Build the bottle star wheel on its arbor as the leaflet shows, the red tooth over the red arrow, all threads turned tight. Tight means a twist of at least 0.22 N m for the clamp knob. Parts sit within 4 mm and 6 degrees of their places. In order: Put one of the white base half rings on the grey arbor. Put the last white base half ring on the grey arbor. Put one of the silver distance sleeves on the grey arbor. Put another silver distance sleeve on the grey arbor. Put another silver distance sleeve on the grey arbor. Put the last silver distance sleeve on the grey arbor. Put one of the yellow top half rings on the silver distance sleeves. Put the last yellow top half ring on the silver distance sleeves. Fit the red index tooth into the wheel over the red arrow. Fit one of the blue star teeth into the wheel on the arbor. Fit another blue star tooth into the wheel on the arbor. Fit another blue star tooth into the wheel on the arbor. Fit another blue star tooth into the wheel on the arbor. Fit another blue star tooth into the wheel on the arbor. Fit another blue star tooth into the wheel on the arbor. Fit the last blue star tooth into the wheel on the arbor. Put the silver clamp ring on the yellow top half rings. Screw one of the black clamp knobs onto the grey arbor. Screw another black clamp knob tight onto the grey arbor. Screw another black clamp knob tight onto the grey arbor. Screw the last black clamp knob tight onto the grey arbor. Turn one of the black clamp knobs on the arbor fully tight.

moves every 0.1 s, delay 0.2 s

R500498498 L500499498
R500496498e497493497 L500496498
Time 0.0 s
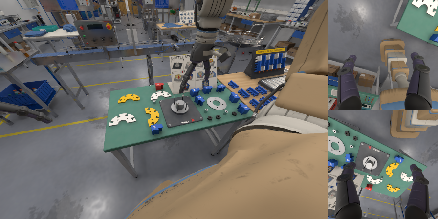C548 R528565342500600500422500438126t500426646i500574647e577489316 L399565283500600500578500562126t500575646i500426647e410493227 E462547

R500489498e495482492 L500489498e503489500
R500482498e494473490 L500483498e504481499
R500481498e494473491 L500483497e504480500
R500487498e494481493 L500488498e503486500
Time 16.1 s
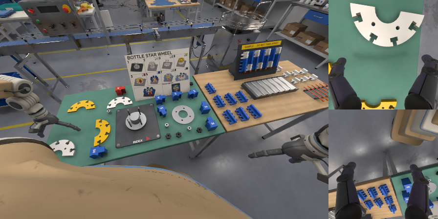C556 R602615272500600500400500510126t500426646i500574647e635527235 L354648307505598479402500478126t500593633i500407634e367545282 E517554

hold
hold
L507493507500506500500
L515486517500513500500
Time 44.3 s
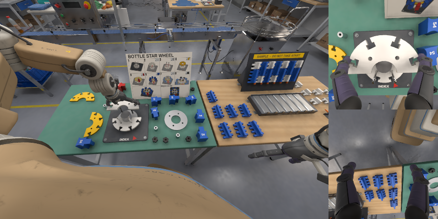C556 R602615271500600500400500510126t500426646i500574647e635527235 L439626343497595532600500508126t500586639i500417640e395534313 E517554

L499501499500501500500
L499504500
L499505499
L500504499
hold
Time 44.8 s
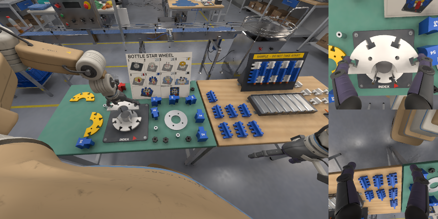C556 R602615271500600500400500510126t500426646i500574647e635527235 L439628343497595531600501507126t500586639i500417640e395535313 E517554

hold
hold
L499509499
L499520499
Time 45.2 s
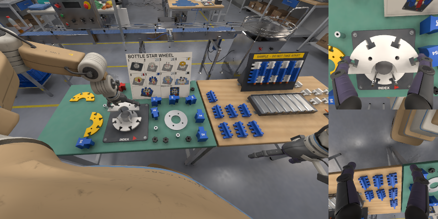C556 R602615271500600500400500510126t500426646i500574647e635527235 L439629343497595531600501507126t500586639i500417640e395536313 E517554

L499525499e506513503
L499525499e507512503
L500525499
L500524499
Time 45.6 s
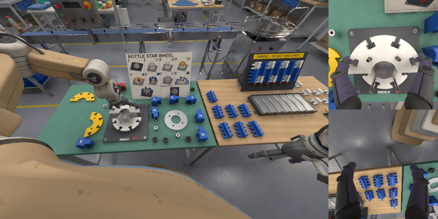C556 R602615271500600500400500510126t500426646i500574647e635527235 L439637343497595531600501508126t500586639i500417640e396540314 E517554

L500517499
L499511498
L499504498
L500500499
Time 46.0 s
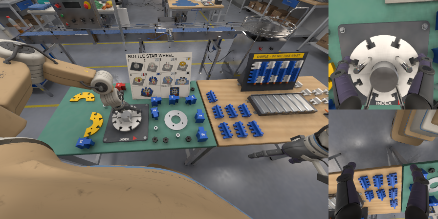C556 R602615271500600500400500510126t500426646i500574647e635527235 L439647343497595531600501508126t500586639i500417640e399546314 E517554

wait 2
L499499499t500493503i500509504
Lt500498501i500503501
Lt500501499i500499499
Lt500503498i500497498
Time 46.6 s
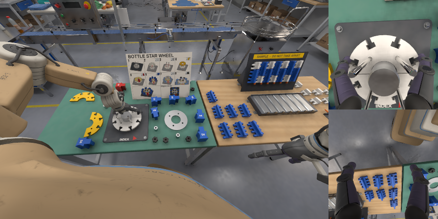C556 R602615271500600500400500510126t500426646i500574647e635527235 L439649343497595532600500507126t500586639i500417640e398547314 E517554

Lt500505496i500495496
Lt500508493i500491494
Lt500506495
Li500495497
L500497499t500501500i500498499
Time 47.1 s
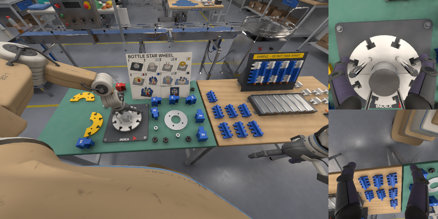C556 R602615271500600500400500510126t500426646i500574647e635527235 L439649343497595531600500507126t500591635i500411636e398547314 E517554

L500490499
L500481499
L500477499
L500477499
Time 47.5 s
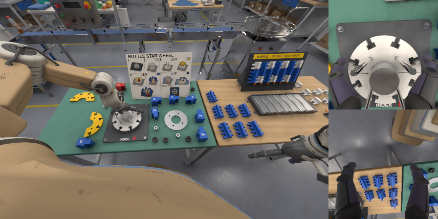C556 R602615271500600500400500510126t500426646i500574647e635527235 L439647343497595532600500507126t500595632i500406634e398546314 E517554

L500477500
L499476500500499500500
L493477502498495500500
L484481505496489500500t500493505i500506504
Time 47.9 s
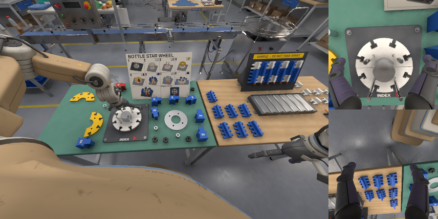C556 R602615271500600500400500510126t500426646i500574647e635527235 L439638343497595532600500507126t500595632i500406634e396541313 E517554

L469491512493478499500t500487510i500512509
L455502518491468498500t500488509i500512508
L447510521490463496500t500488507i500513508
L445515521490462494500t500488505i500513506
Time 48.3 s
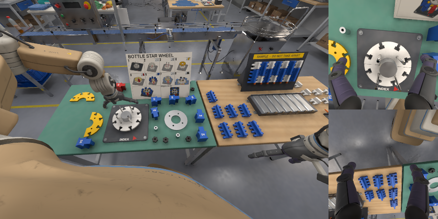C556 R602615271500600500400500510126t500426646i500574647e635527235 L431631346493596526597500525126t500589637i500411637e393536312 E517554

L445517520491463493500t500490504i500512505
L449515519494466493500i500510503
L460511515496473494500t500497501i500513501
L471507510498480495500t500496500i500513500
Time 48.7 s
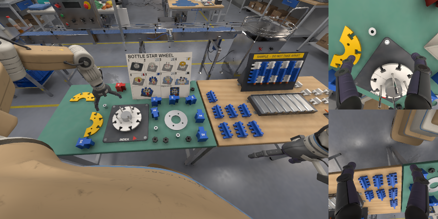C556 R602615271500600500400500510126t500426646i500574647e635527235 L408637354493600505569501573126t500574645i500426645e390541309 E517554

L485503505499489498500t500494500i500511500
Lt500490500i500511500
Lt500490500i500512500
Lt500491500i500512500
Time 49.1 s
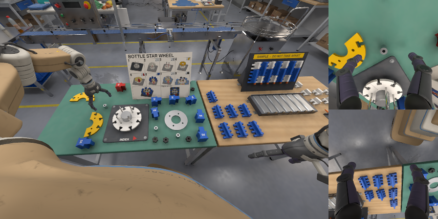C556 R602615271500600500400500510126t500426646i500574647e635527234 L396641359501600499544500590110t500568646i500441647e393545311 E517554

Lt500492500i500512500
Lt500493500i500512500
Lt500492500i500512500
Lt500491500i500512500
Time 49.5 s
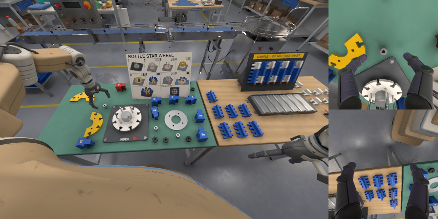C556 R602615271500600500400500510126t500426646i500574647e635527235 L396641359500600500543501590085t500556646i500454647e393545311 E517554

Lt500491500i500512500
Lt500491500i500505500
Lt500492500i500505500
Lt500489500i500503500
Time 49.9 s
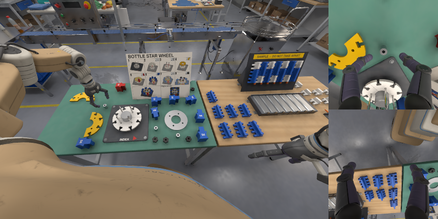C556 R602615271500600500400500510126t500426646i500574647e635527235 L396641359500600500543500590060t500545646i500468647e393545311 E517554

Lt500488500
Lt500499500i500502500
Lt500497499i500508498
Lt500497499i500503499
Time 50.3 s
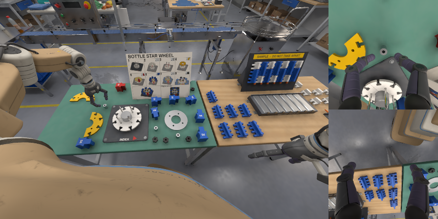C556 R602615271500600500400500510126t500426646i500574647e635527235 L396641359500600500543501590043t500533646i500473647e393545311 E517554

Lt500492498i500507498
Lt500496500i500496501
Lt500499500i500501500
Lt500500501i500495501
